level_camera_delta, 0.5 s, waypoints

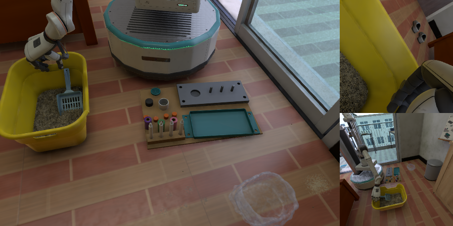R -541 731 843, -10 93 35, -96 1 -30, 40, tips 27 17 177, 30 77 178, 6 79 178, -15 57 154, -30 60 142. Base. Camera 895, 3 78 62, 100 -4 0

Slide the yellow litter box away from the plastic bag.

R501503501499500500501t500501500i500500500m500500500r500500500l496508502 B500500500
